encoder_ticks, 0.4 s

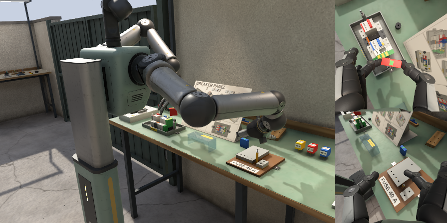R joints 112 119 -117 104 -63 38 118, 353 -479 149, 47 67 -58, 82 -58 -1, 58, tips 0 -38 145, 23 103 129, 0 37 146, -23 103 129. L joints 121 -6 -127 114 -71 7 -14, 465 82 142, 28 38 -88, 82 -57 2, 37, tips 0 29 144, 23 -80 145, 0 -26 146, -23 -78 145. Torso joints 795. Base. Camera -606 -1028 603, 65 70 -29, 72 -69 -6
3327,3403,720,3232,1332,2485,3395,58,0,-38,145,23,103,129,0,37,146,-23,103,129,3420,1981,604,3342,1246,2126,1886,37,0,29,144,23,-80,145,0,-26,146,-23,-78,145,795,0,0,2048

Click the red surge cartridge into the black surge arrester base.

3327,3403,720,3232,1332,2485,3394,58,0,-39,144,23,104,129,0,38,146,-23,102,129,3409,2044,574,3327,1225,2184,1980,23,0,-3,131,23,-80,144,0,20,121,-23,-78,145,795,0,0,2048
